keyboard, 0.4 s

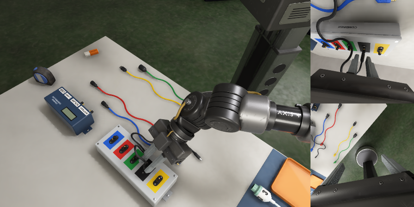R 33 323 726, 0 100 0, -22 0 98, 110. L -5 569 220, -61 71 -37, 53 1 -85, 22. Camera 660, 3 80 60, 100 -3 0

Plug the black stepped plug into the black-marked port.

L> a2 r3 s1 q14
